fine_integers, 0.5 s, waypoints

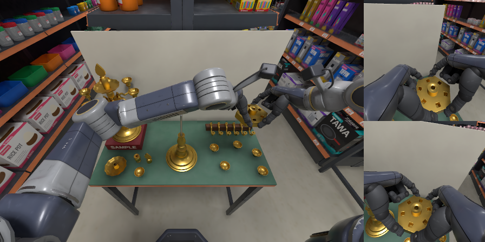R 452 -247 345, 4 49 -87, 100 -8 0, 55, tips 15 -1 125, 15 93 125, 6 45 63, -11 43 56, -22 42 51. L 455 -212 346, -6 -61 -79, -100 10 0, 55, tips 14 1 124, 14 -93 125, 6 -45 62, -10 -42 56, -22 -42 51. Base. Head 0 47. Camera 114 -4 671, 68 0 -73, 0 -100 0
45179,-24729,34460,-20170,-18682,-5278,5500,1515,-91,12477,1467,9347,12537,640,4470,6318,-1056,4272,5568,-2209,4191,5088,45547,-21185,34561,17408,-19144,5952,5529,1394,150,12433,1402,-9288,12549,640,-4469,6247,-990,-4209,5619,-2175,-4167,5051,0,0,0,-12,8187

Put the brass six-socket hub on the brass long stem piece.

48504,-5051,35594,-18765,-19844,-5019,3944,1681,3020,12377,1758,5713,12284,642,4478,6320,-1076,4292,5521,-2166,4195,5108,48441,-1452,35750,18734,-18245,6432,3983,1548,-3212,12270,1701,-5875,12310,638,-4472,6238,-996,-4267,5565,-2139,-4170,5035,-1,1,-1,-15,8189
